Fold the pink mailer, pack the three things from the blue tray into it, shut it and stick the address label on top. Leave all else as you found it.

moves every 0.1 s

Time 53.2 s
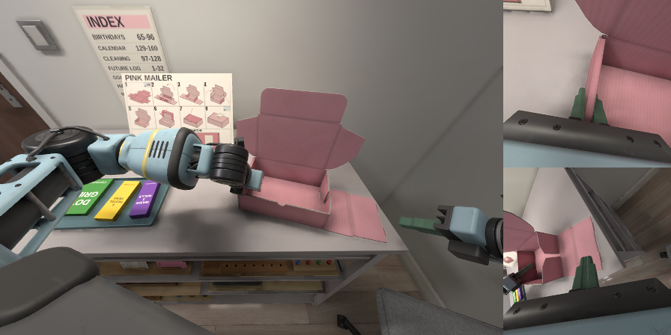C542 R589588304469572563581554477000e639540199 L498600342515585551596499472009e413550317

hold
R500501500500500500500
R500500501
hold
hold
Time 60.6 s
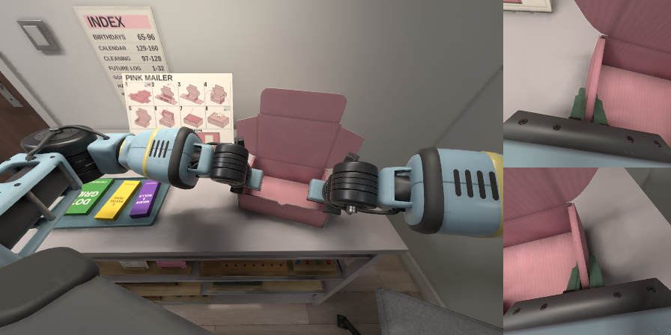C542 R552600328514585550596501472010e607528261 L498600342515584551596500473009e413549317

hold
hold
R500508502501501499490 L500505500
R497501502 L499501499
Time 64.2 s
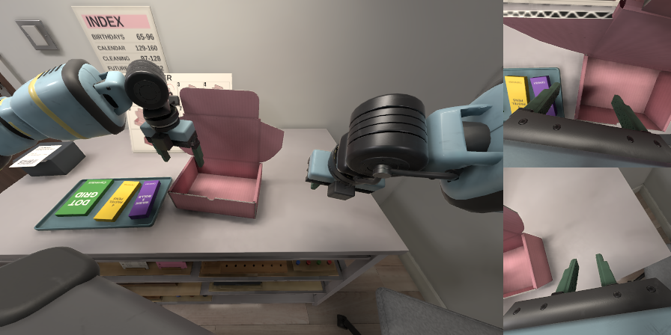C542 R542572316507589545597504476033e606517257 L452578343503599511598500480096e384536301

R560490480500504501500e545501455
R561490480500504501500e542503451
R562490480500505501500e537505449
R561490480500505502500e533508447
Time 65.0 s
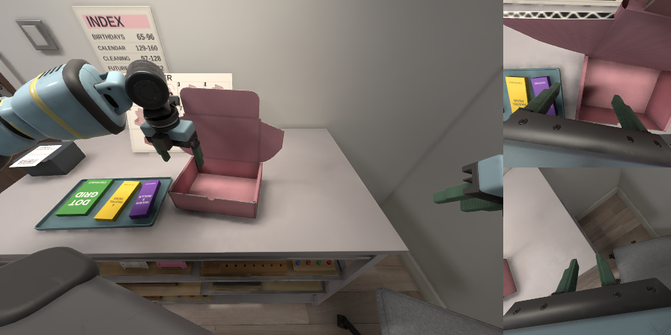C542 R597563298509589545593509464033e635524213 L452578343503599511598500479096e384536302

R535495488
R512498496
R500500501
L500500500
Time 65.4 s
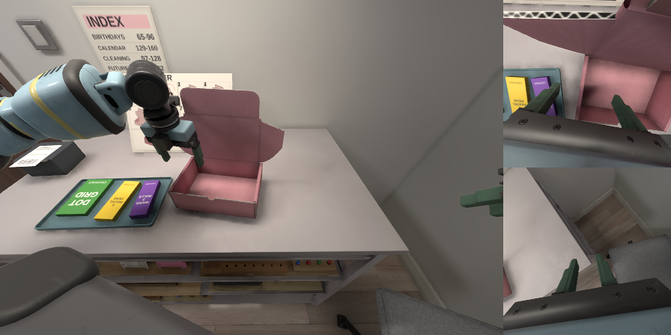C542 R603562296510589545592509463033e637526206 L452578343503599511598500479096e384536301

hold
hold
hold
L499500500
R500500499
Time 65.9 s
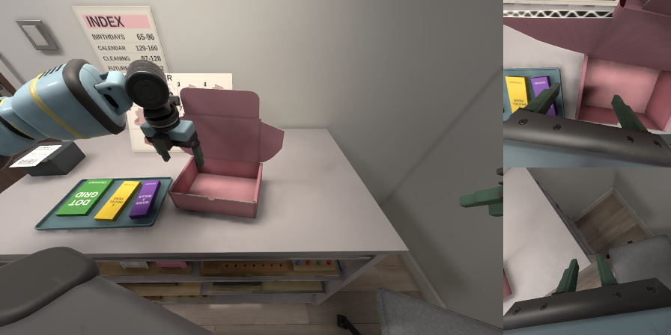C542 R603562296510589545592509463033e637526207 L452578343503599511598500479096e384536302

hold
hold
hold
B500502501
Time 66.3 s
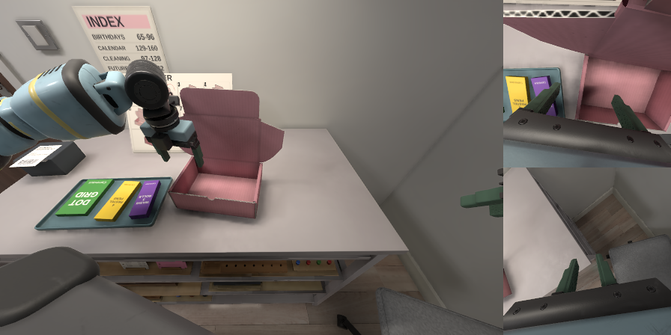C542 R603562296510589545592509463033e637526206 L452578343503599511598500479096e384536302

B499506504
B497511509
B495517513
R498499500 B493523517
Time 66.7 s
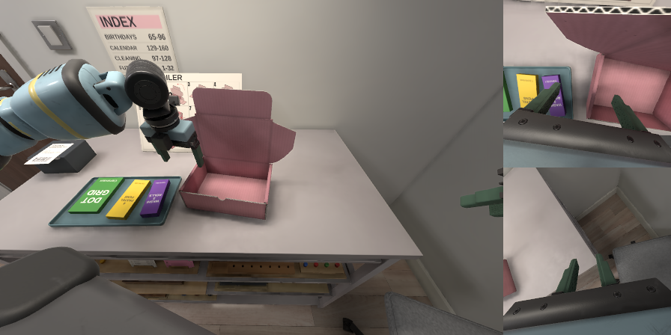C542 R603562296509589545592509463033e637526206 L452577343502599511598500479096e384536301

B491528521
B490531524
B490534525
B490535526
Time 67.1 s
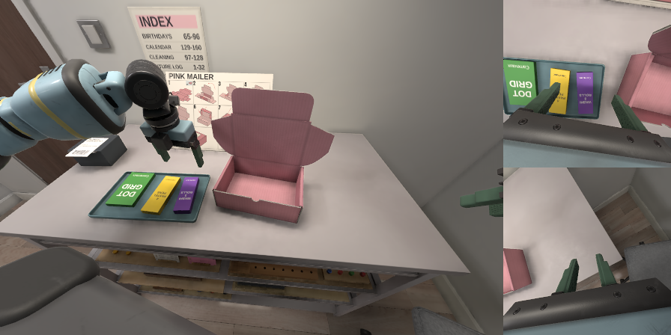C542 R603562296510589545592509463033e637526207 L452578343502599511598500479096e384536302

L500500500 B489536527
B489535527
B490534525
B491531523
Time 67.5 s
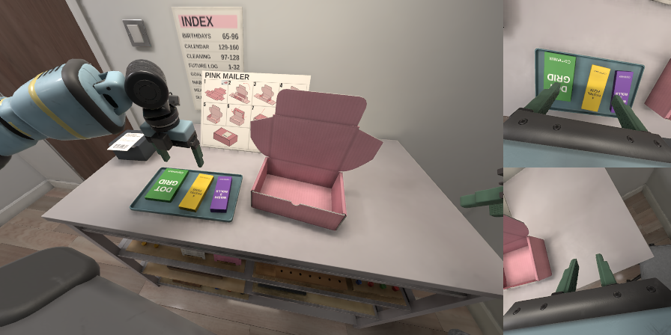C542 R603562296510589545592509463033e639526205 L452577343503599511598500479096e387536302

B492527521
B493522517
B495517513
B497512509
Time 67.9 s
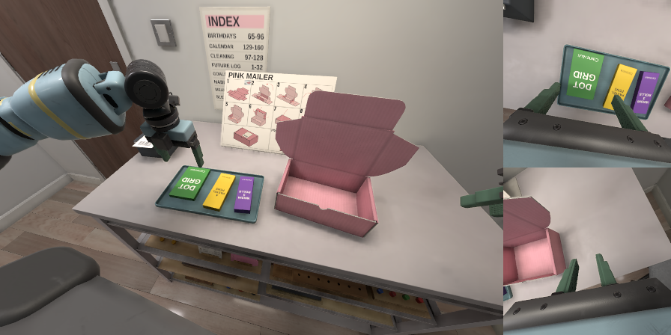C542 R603562296510589545592509463033e638526206 L452577343503599511598500479096e386536302

B498506505
hold
hold
hold
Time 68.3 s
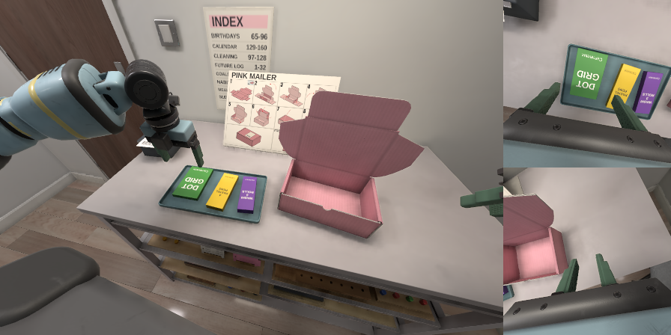C542 R603562296510589545592509463033e637526207 L452577343503599511598500479096e384536302

hold
hold
hold
hold
L501516503
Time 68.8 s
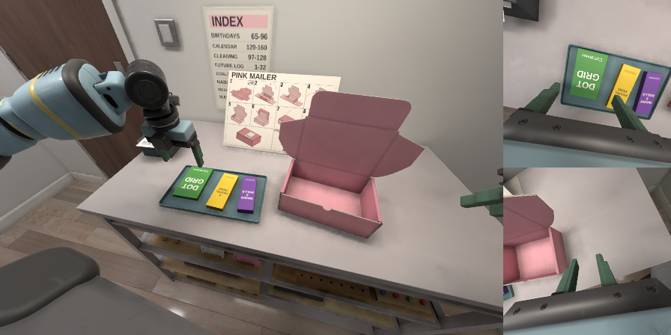C542 R603562296510589545592509463033e637526206 L452577343503599511598500479096e384536302

L501533506
L501541508499500500500
L501539507
L501534504
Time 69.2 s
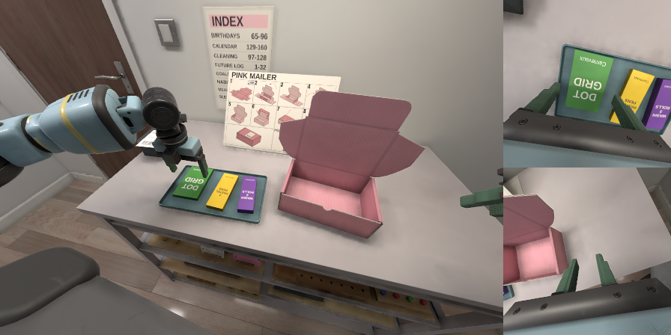C542 R603562296510589545592509463033e637526206 L453593346502599510598500479096e385542302

L501529502
L501522501e500504500
L500515500
L500507500
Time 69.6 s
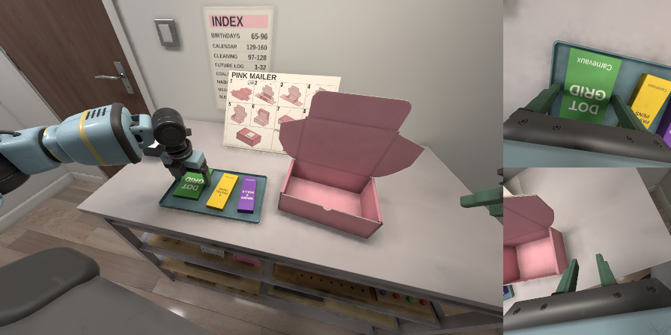C542 R603562296510589545592509463033e637526206 L453603346502599510598500479096e385545302

hold
hold
L500500500500500500497
L500500500500500500496
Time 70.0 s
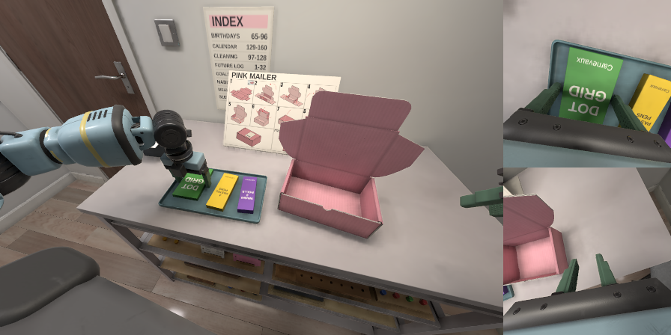C542 R603562296510589545592509463033e637526206 L453603346502599511598500479092e385545302

hold
L500500500500500500497
hold
L500500500500500500497
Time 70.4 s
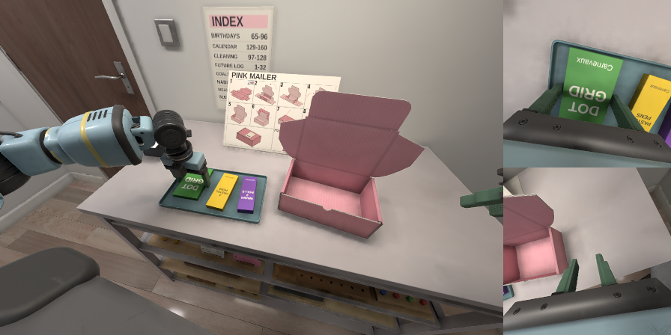C542 R603562296510589545592509463033e637526206 L453603346502599511598500479086e385545302

hold
L500500500500500500497
hold
L500500500500500500497
hold
hold
L500500500500500500496
L500500500500500500508
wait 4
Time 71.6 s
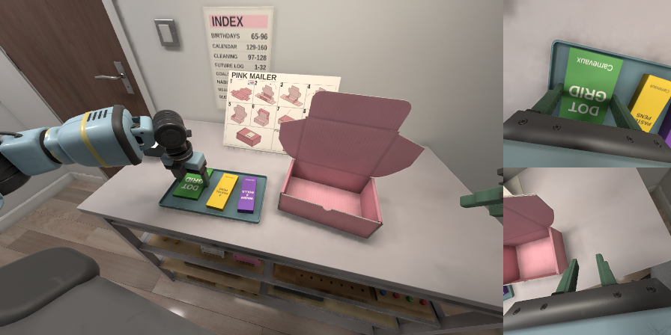C542 R603562296510589545592509463033e637526206 L453603346502599511598500480083e385545302

L508475500500503501500
L517453500500509501500
L527455501500522500500
L532473501499535500500
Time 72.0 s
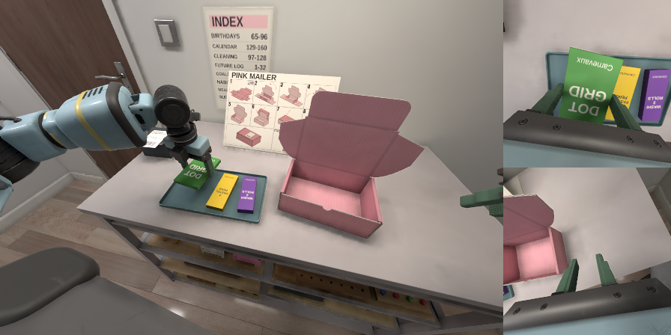C542 R603562296510589545592509463033e637526207 L459590347504599510593500464083e389541306

L538482501499541501500e526492516
L542484501500541501500e531491517
L544484500500541501500e536490517
L545484500500541500500
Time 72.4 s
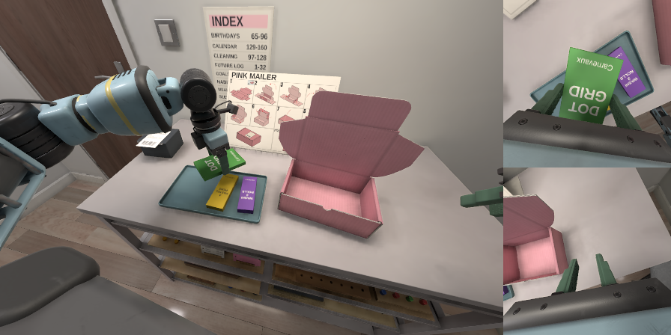C542 R603562296510589545592509463033e637526207 L479582347509599505549500413083e403538313

L545485501500541500500
L545487500500541501500
L550486497500540501500
L555489492500537500500e553492509
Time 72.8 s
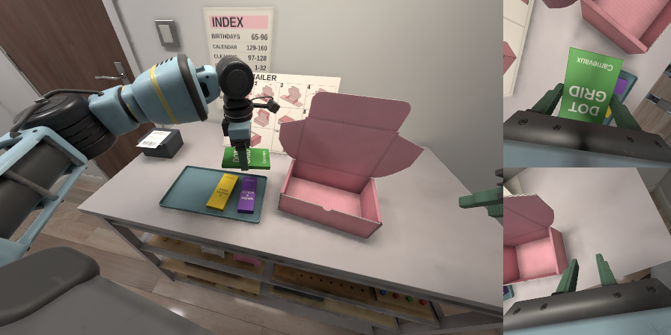C542 R603563296510589545592509463033e637526207 L500576346510599499492500400083e421536318

L561494485500525500500e555491505
L566498480501513500500
L568501477501508500500
L567502476500507500500
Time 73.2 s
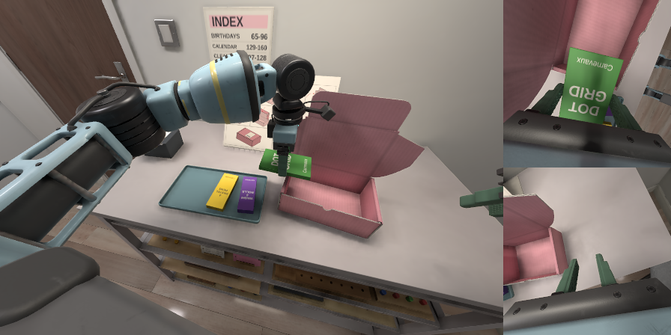C542 R603562296510589545592509463033e637526206 L528576337510599497471500404083e446533319

L564503476500506500500e561499487
L559502478501505499500e555495483
L548501482501504499500
L535500487501503499500
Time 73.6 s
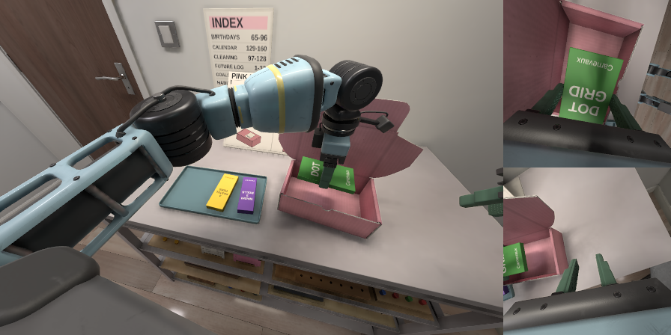C542 R603563296510589545592509463033e637526207 L551577329510599496464500407083e470532313

L517504493
L506499499
L500499501
hold
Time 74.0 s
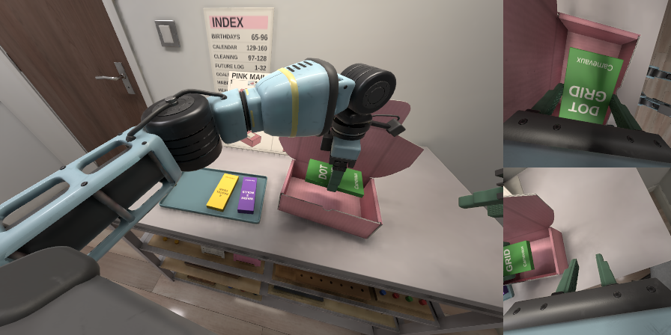C542 R603563296510589545592509463033e637526207 L554577328510599497463500407083e475533310

L500503500
L503518502
L505535503
L504544502499501500500
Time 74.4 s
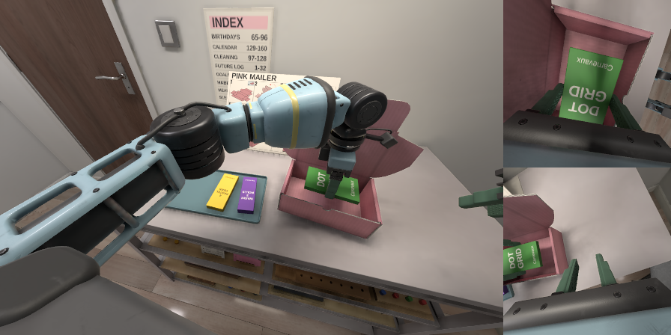C542 R603563296510589545592509463033e637526206 L555588328510599496463500407083e476537310

L501543501
L500535501e499516501
L499526501
L500518500
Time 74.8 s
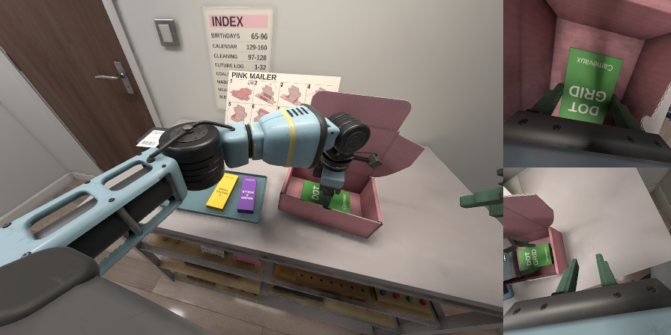C542 R603562296510589545592509463033e637526206 L555600328510599496463500407083e476545310

L500513500
L500507500
L500502500500500500511
hold
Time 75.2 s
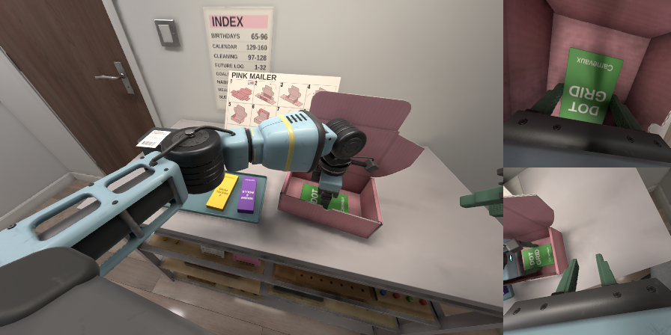C542 R603562296510589545592509463033e637526206 L556604328510599496463500407084e476547310

hold
hold
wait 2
L498471500
L494443501500500500497
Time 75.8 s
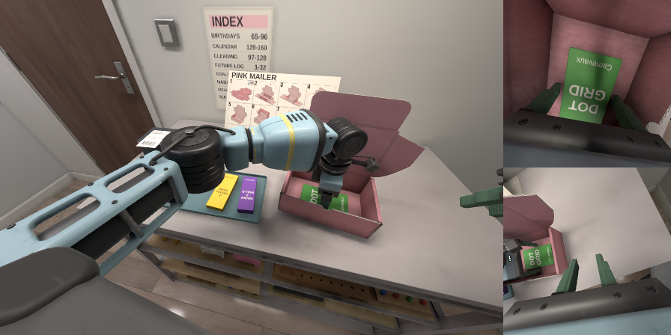C542 R603562296510589545592509463033e637526206 L555603328510599496463499407094e476545310

L482434505500501500500e482463507
L468446509500504501497
L451465516500508501500
L439485520499512500497
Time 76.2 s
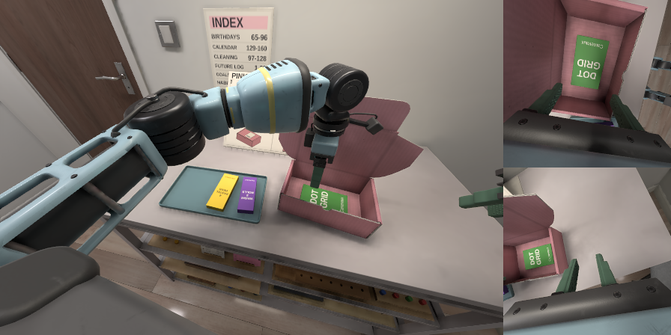C542 R603563296510589545592509463033e637526207 L542577333509599496457501410089e464533315

L433495523499513500500
L432498523499513501497e441502510
L434499523499512501500e444501505
L435499522499513501497e448501501
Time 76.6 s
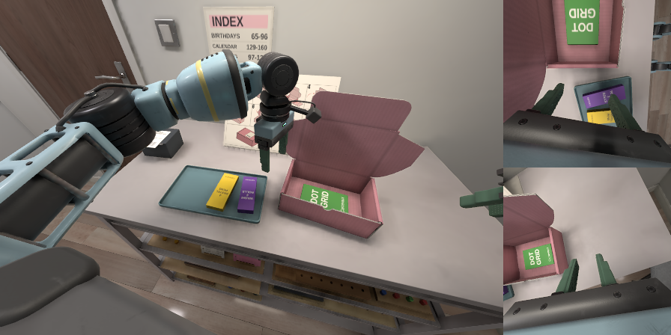C542 R603562296510589545592509463033e637526206 L514575342509599494441501420083e438534320

L441503515499520501500
L449509508499529501497
L462516499499536501500
L474517493500539501497
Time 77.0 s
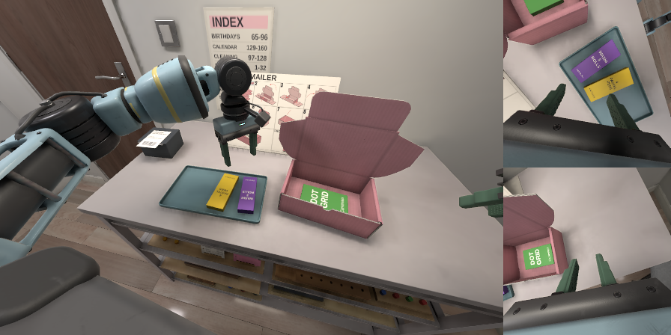C542 R603563296510589545592509463033e637526206 L492578346506599491414501449077e421538319

L479519489500540502500
L479519489499541501497e485507497
L478519490499541501500e483506496
L480517491499538501497e483507495
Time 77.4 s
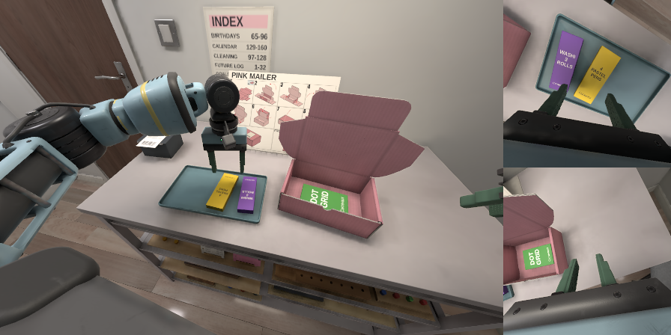C542 R603562296510589545592509463033e637526206 L483586342500599490400500506071e413541317

L488511494499524501500
L496504498500509500497
hold
hold
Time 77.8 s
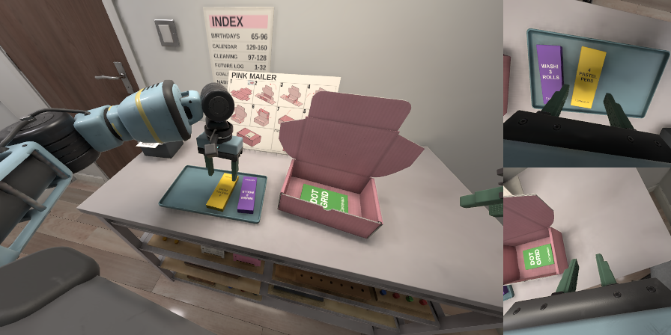C542 R603562296510589545592509463033e637526206 L479589340497599490404500528065e410543316

L498514496500503500500
L496527492500505500500
L496529493499504500500
L499523497
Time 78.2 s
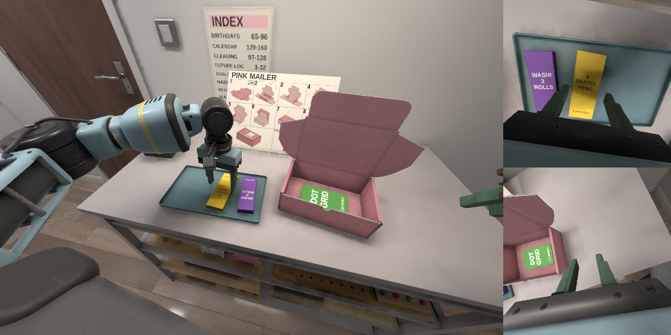C542 R603562296510589545592509463033e637526206 L478597338497599490405500532065e409547315

L500518500
L500513500
L500507500
L500503500
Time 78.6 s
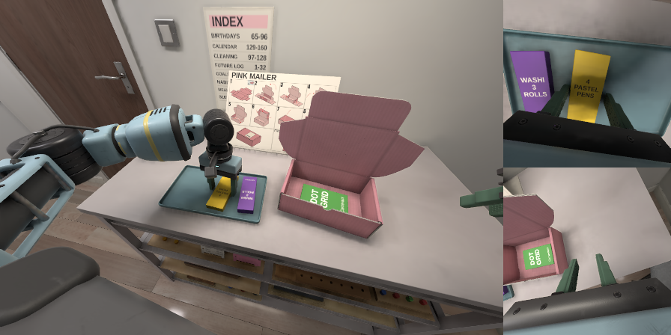C542 R603562296510589545592509463033e637526206 L478603338497599490405500533065e409550315

hold
hold
L500500500500500500497
L500499500500500500496
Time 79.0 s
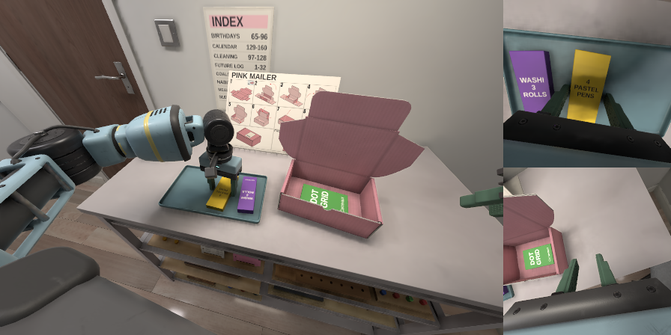C542 R603562296510589545592509463033e637526206 L478604338497599490405500533065e409550315

L500499500500500500497
hold
L500500500500500500497
hold
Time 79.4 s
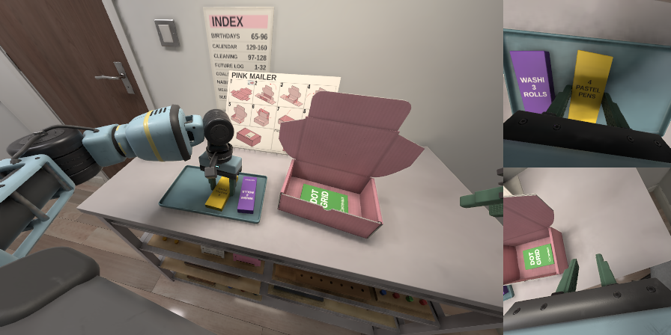C542 R603562296510589545592509463033e637526206 L478603338497599490405500533055e409550315

L500500500500500500497
hold
L500500500500500500497
hold
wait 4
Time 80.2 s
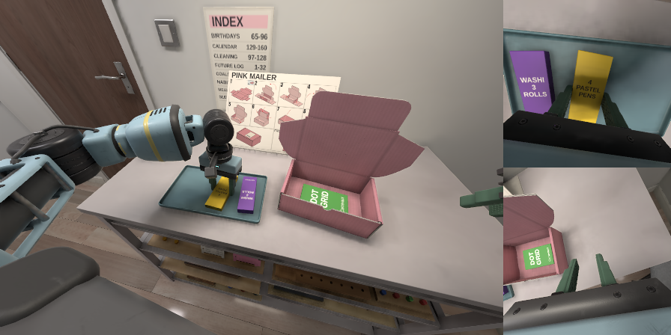C542 R603562296510589545592509463033e637526206 L478603338497599490405500533052e409550315

L505475502501495500500e505485503
L510452504501488500500
L516454506501476500500
L519472507500464499500
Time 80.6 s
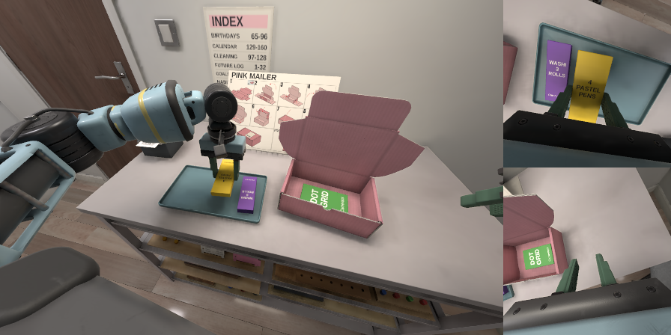C542 R603562296510589545592509463033e637526207 L482589339498600490401500515052e412543317

L522480509500458499500
L523482511500457499500e517489504
L525482510501457499500e519487504
L526482510501457499500e519488503
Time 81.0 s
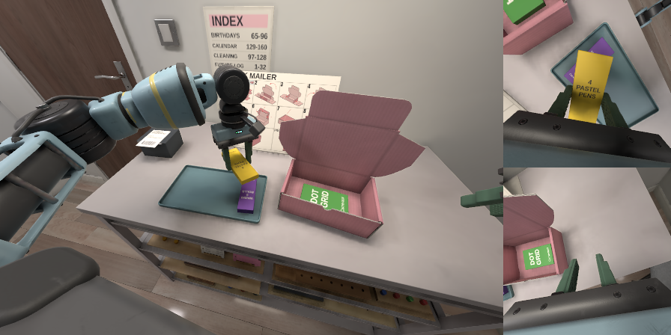C542 R603562296510589545592509463033e637526206 L493580344506599491415500447052e419538318

L529482508501457499500e525489504
L535485504501459500500e529491503
L550491493501471500500e540492502
L564497482501484499500e553493501
